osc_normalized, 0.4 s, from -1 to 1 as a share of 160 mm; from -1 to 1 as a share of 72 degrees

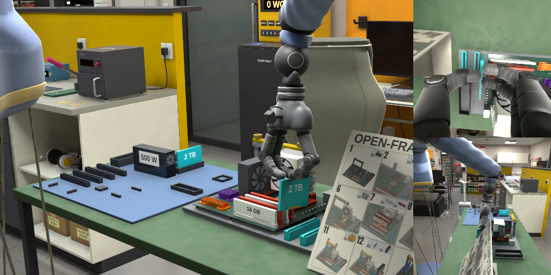R 382 -639 142, -16 0 -99, 45 89 -7, 0, tips 0 -13 159, 15 9 160, -15 9 160. Base. Camera -961 -948 577, 91 34 -24, 34 -94 -4

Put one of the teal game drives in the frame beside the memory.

[-0.004, -0.016, -0.036, 0.000, 0.000, 0.000, 1.00, 0.000, 0.002, -0.006, 0.000, 0.000, 0.000, 0.000, 0.005, 0.006, 0.000, 0.000, 0.000]
